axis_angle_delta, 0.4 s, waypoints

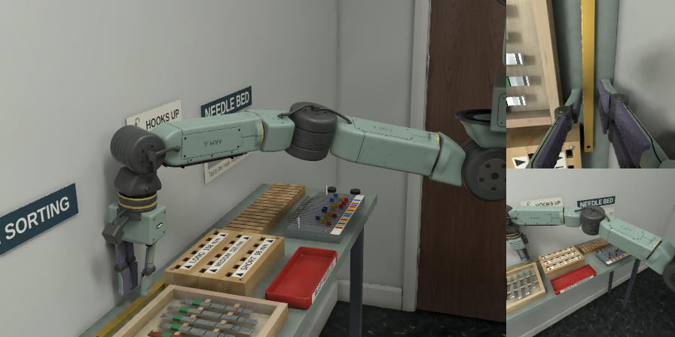R 776 429 43, 11 0 -99, 99 -1 11, 22. Base. Camera 220 1232 523, 37 -89 -28, -93 -37 -3

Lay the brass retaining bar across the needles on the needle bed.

position: 0.0 0.2 -2.0
base: 0.0 0.0 0.0
